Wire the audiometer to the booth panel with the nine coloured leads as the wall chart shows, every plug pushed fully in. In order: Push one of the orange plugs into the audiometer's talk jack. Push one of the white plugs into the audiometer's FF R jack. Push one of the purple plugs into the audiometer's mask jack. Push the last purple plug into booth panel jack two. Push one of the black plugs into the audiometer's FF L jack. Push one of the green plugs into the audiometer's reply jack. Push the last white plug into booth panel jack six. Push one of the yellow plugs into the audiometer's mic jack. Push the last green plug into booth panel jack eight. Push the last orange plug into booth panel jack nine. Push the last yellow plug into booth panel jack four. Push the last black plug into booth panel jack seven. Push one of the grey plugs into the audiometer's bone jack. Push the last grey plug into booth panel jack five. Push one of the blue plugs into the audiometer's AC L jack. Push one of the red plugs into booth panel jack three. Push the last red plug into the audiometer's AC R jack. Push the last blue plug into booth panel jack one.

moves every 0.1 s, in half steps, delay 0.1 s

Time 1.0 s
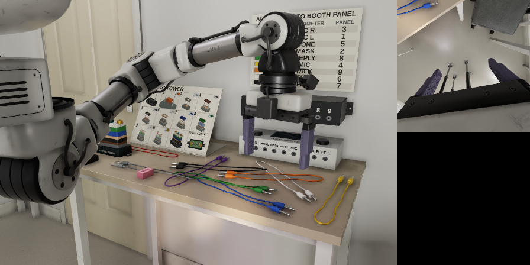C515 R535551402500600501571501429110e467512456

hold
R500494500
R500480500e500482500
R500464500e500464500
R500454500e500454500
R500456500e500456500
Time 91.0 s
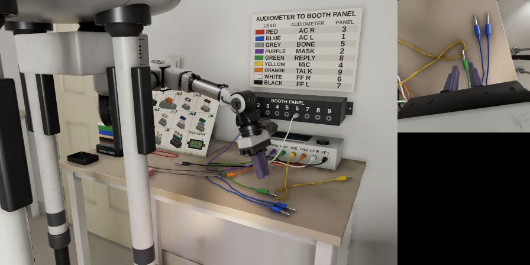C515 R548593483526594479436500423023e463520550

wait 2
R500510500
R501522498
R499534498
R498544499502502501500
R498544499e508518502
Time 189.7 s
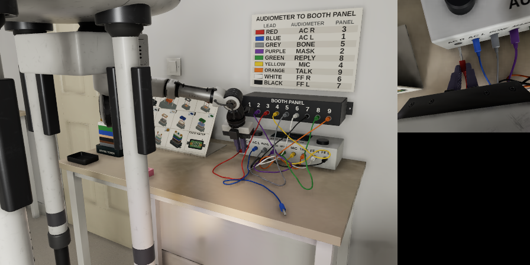C515 R541598560519593531585500447012e442529551

R506500508
R506500508
R506500510
R508500510e508492500
R508500508e508492500
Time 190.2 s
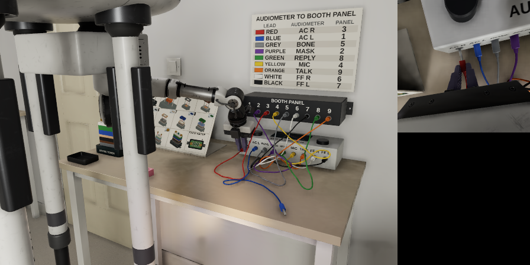C515 R543598562519593531585500447012e443530551

R506500508
R506500508
R508500510
R509500513
R509500513
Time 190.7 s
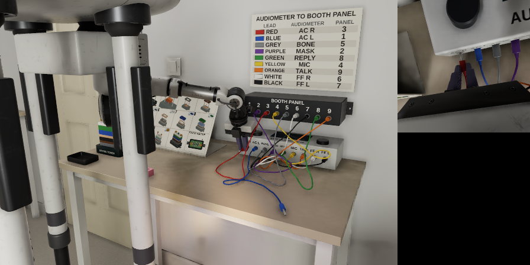C515 R544598564519593531585500447012e445529551

R509500513
R510500515
R512500516
R514500518
R515500521
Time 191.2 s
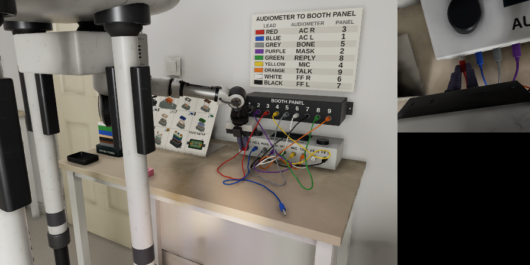C515 R545598565518594530585500448012e446529551

R514500518
R512500516
hold
hold
hold
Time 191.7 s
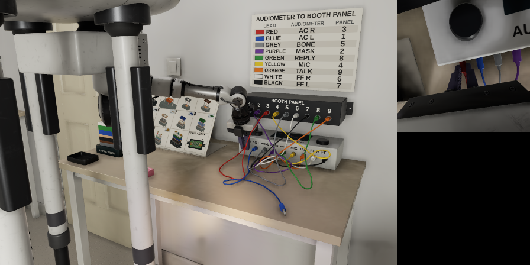C515 R546598567518594530585501447012e447530551

R505500505503500497511
R502500501
R501500498
hold
hold
hold
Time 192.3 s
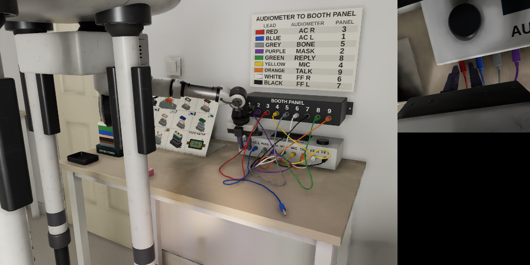C515 R547598567519593531585500447023e446530551

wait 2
R499490498
R494478492500502500500
R485460486500506500500e482470497
R477442479500514500500
R466424474500528500500
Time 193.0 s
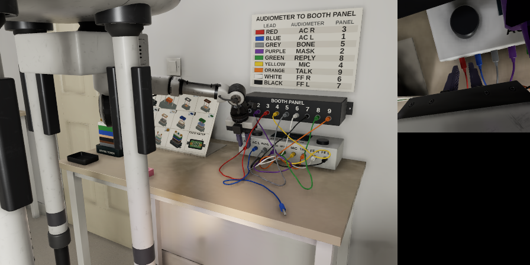C515 R545594565520593530584500446023e444527551

R457416467500540500500
R453416458500548500500e428464482
R459424447499556502500e433470481
R471442432499564502500e446488485
R484462415498572501500e467504491
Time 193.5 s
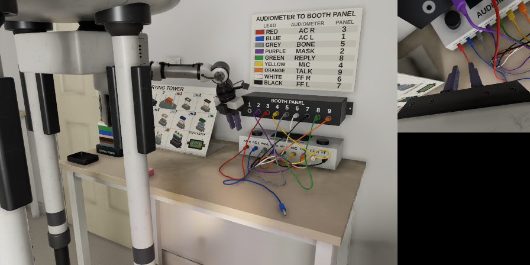C515 R535573555529593522559501419023e428518547

R499482400498576501500e490516499
R510496389500578500500e509524507
R521512379500578500500e534530513
R528524375499578502500e553530519
R531532374499578502500e569530519
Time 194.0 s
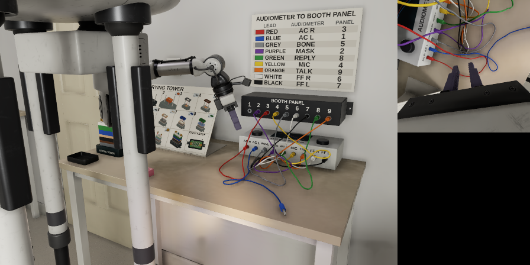C515 R536569525535593496487501401023e430523549

R533534374498576499500e585532515
R533538379498576499500e592532513
R533542380500578500500
R532544382500576500500
R532544382499574502500
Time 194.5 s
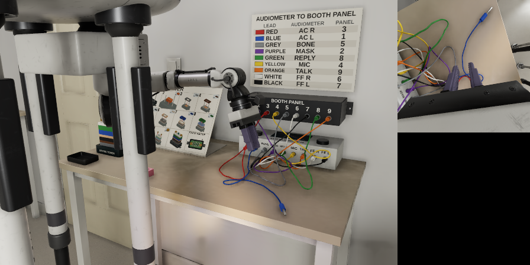C515 R544578496525594475430500429023e449530552

R534542383502574501500e630524480
R535542387502572501500e634520466
R533540397500564500500e621522459
R526538412500554500500e598522461
R516530440501536498500
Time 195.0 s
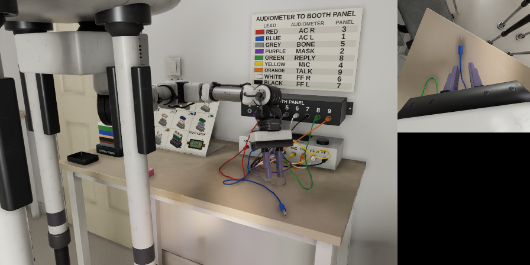C515 R553589466504594466401499488023e484537545

R509518469501520498500
R505506489
R501502496500502500500
R500500500
hold
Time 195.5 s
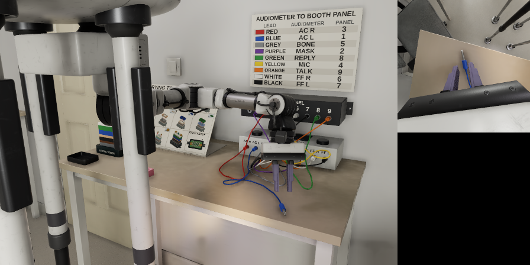C515 R556594457498594466400500506023e493540541

hold
R500508500
R500520500
R501534498
R501542498
R500542500e499520498
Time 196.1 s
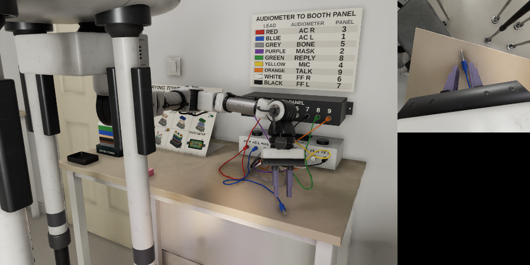C515 R556600457497594466400500506023e493543540

R500536500e496514501
R500526500e498510499
R500516500e501508498
Re498504501
R500502500
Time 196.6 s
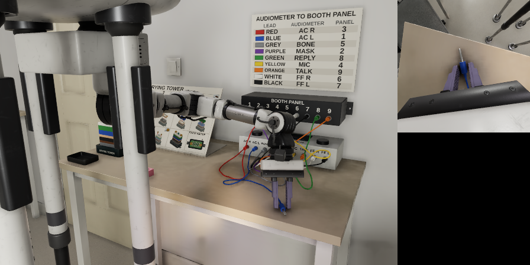C515 R556606457498594466400500506023e493546540

R500500500498500499477
hold
hold
hold
hold
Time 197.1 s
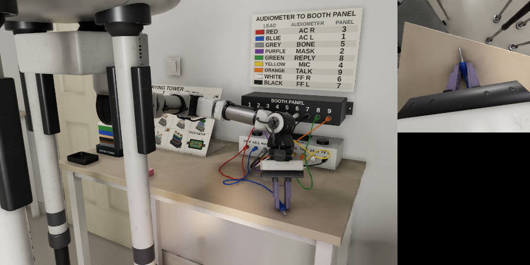C515 R556606457498594465400500506013e493547540

hold
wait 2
R500488500
R499474502
R498454514500490500500e489470509
R496438528500476500500
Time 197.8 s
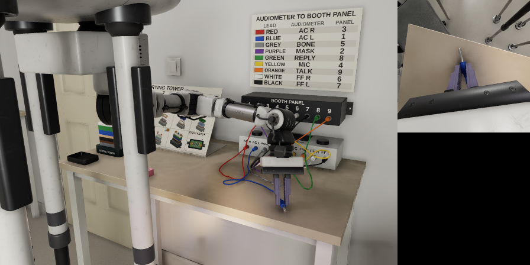C515 R556602458498594465400500506013e493545540

R493430554500456500500
R489430576500438500500
R487434592499428502500
R487436598499424502500
R487440606500422500500e400452522
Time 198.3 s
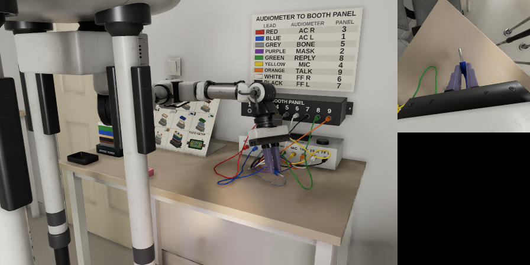C515 R553584476515594469410500456013e476536548

R485442614500422500500e396446517
R484444618498422499500e405452507
R482446617498422499500e411454500
R482446619500422500500
R481446621500422500500
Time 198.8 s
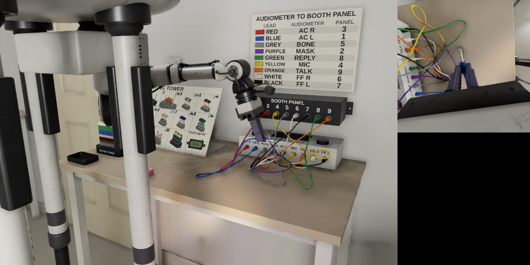C515 R549569506533594486462500408013e450524551

R482448619500422500500
R480452617500422500500e454450485
R479456614502422501500e469446483
R480462611502422501500e480450484
R484478603500422500500e495456486
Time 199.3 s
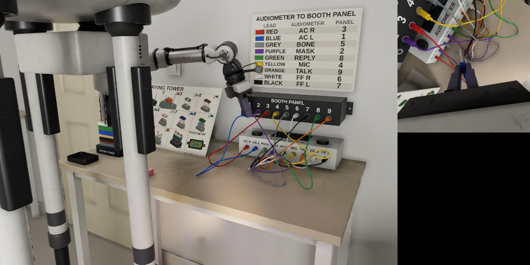C515 R542556540532594514539500408013e435509547

R490494595500424500500
R496512584500430500500
R500524575500440500500
R510530561502460501500
R516530548502480501500e526506505
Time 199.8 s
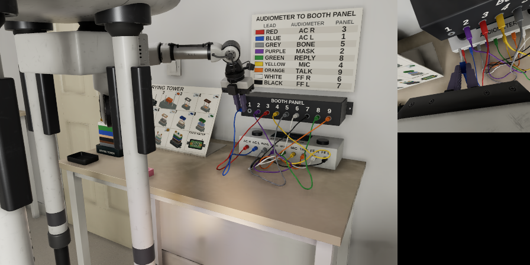C515 R541558560520594528582500443013e438505546

R514524531500492500500e520504503
R510514517e510504503
Re504504501
R501500502
hold
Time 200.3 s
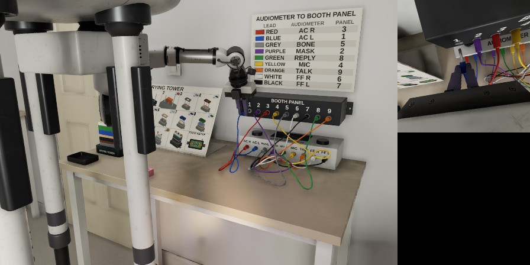C515 R544562566519594530585500447013e443506547

hold
hold
hold
hold
R502500501
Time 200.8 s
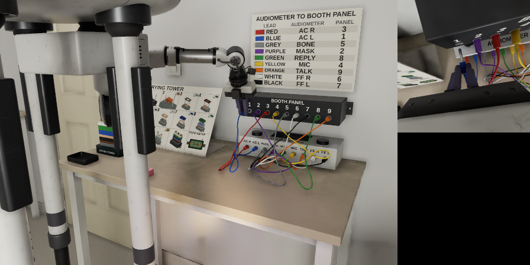C515 R544562566519594530585500447013e443506547

R505500504502500501500
R506502508
R508500508502500499500
R508500508
R506500508
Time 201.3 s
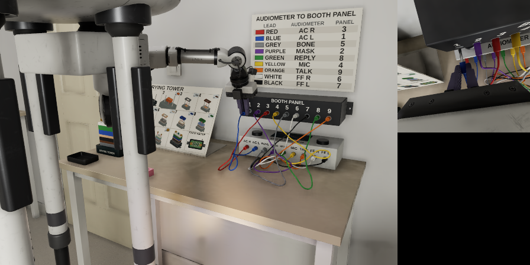C515 R545562568519593531585500447013e444507547

R506500510
R506500510
R506502510
R506500508
R506500510
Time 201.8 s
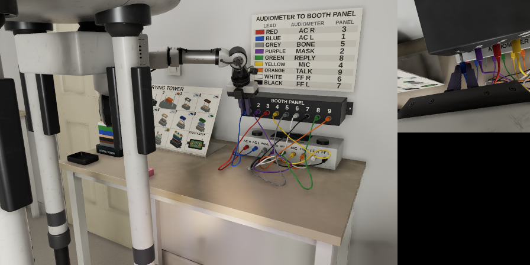C515 R546562570519593531585500447013e445507548

R508500510
R507502512
R507502512
R507500512
R510502515
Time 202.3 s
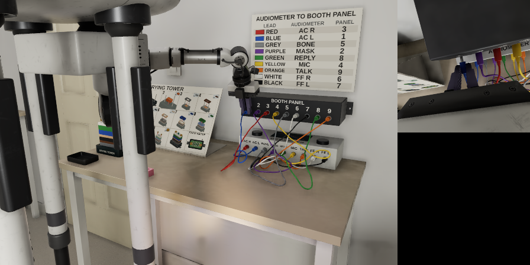C515 R547562572519593530585500447013e447508548

R510502515
R512502518
R511502520
R511502520
R510502515
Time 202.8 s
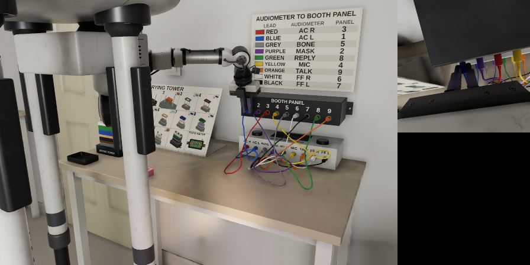C515 R549562574518594530585500447013e449509548

R507502512
hold
hold
hold
R506502510503500497510
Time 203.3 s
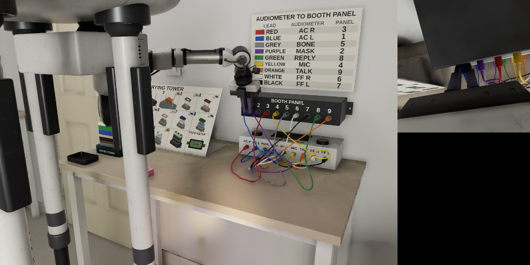C515 R549562574518594530585500447013e449509548

R503502505
R500502500502500499500e494492498
hold
hold
hold
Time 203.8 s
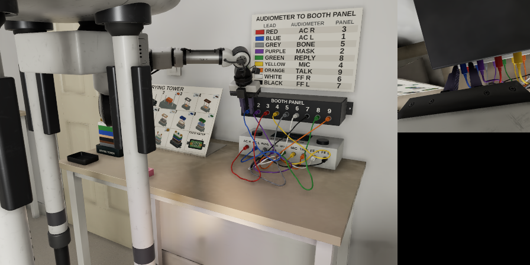C515 R549562575519593531585500447023e449508548

hold
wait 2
R497492497
R494482492
R488470482
R481464472
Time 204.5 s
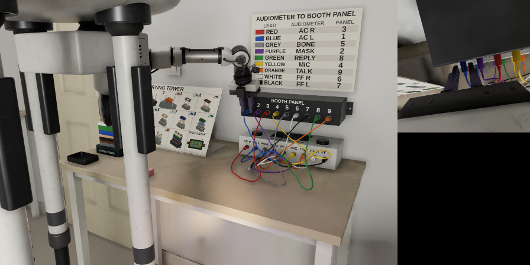C515 R548561574519593531585500447023e448507548

R469466456e468474489
R460472441e460478489
R453476429e457504497
R453474423e459510499
R450474420e458494493
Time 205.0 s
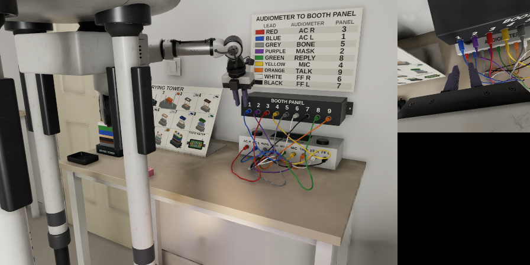C515 R540552561519593531585500447023e439504546

R451476420e462482487
R462484436e472484488
R475492456e479490492
R487498480
R496500493
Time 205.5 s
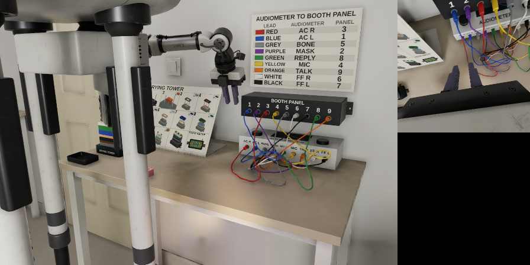C515 R529547543519593532585500447023e430501543

hold
hold
hold
hold
hold
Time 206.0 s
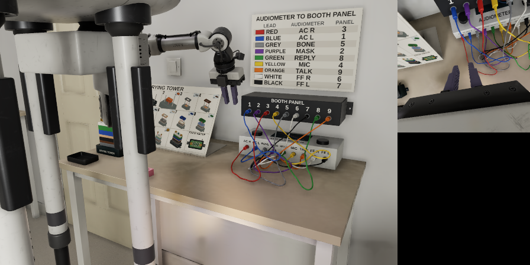C515 R529547542519593531585500447023e430501543

hold
hold
hold
hold
hold
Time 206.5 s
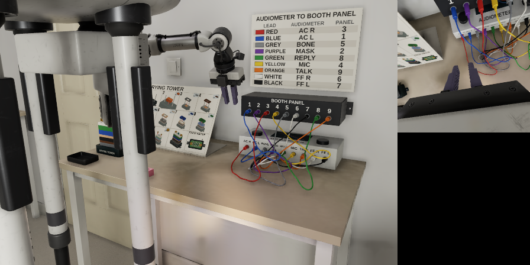C515 R529547542519593531585500447023e430501543

done
